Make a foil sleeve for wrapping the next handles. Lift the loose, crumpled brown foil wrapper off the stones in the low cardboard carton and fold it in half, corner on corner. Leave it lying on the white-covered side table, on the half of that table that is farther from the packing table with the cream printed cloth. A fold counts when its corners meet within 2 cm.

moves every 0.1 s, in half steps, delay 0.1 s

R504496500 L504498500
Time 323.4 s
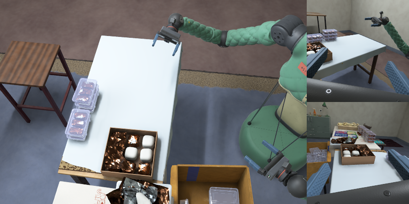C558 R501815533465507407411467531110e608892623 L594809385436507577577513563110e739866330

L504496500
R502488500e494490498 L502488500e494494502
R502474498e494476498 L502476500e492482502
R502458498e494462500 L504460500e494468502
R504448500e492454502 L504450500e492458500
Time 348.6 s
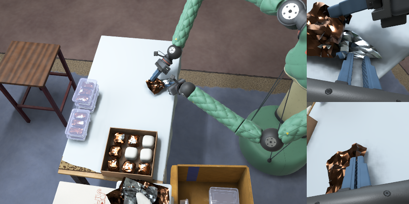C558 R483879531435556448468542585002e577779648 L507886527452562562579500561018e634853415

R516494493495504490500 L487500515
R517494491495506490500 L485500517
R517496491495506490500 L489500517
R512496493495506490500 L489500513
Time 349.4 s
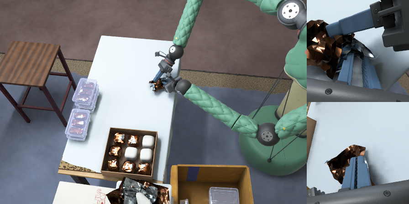C558 R487879529439560448479551584002e577778648 L502886531452562562579500561018e630850421

L500500506
R502496500
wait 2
R502496498500498500500
R502498496500496500500
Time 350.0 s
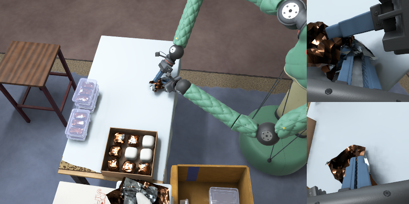C558 R487879528439560449480551584002e577778648 L502886532452562562579500561018e630850422

R502500492500492500500
R505502490500488500500
R505506488500488500500
R505508490500490500500
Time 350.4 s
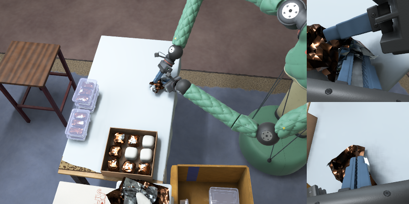C558 R487879527442560445476551583002e577778648 L502886532452562562579500561018e630850422

R502512492500494500500 L502500504500500500500
R502512496500496500500
R504512496
R504510498 L502500502
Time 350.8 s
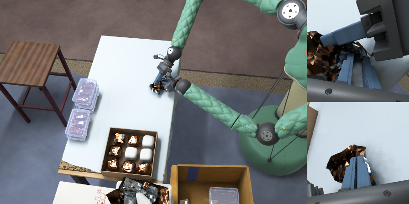C558 R488882525445560442471551581002e576780646 L502886532452562562579500561017e630850422

R502506498 L502498500
R502504500 L506494496
L511488489
L517480481
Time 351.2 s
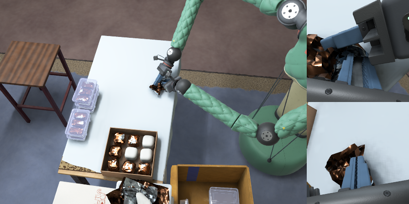C558 R488884525445561442471551581002e575781646 L502886532452562562579500561018e630850422

L520470469500502502500e502494472
L522464463500504500500e502490464
L521460459500506500500e500486464
L517458457500510500503e500484468
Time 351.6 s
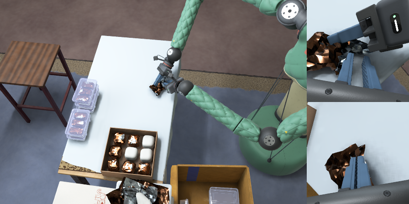C558 R488884525445561442471551581002e575781646 L505881526453562563580500560018e632850414

L509456456500512500500e494478474
L499456458500512500506e487474481
L484456463500512500500
L474460468498512498505
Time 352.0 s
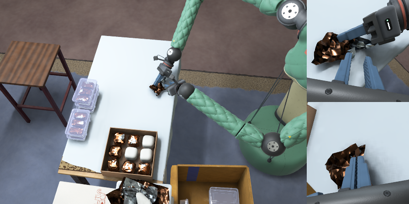C558 R488884525445561442471551581002e575781646 L507873517457562566584500554024e632846406

L467470480498512498500
L461476490498512500503
L462490500498512500500
L466496504496510500500
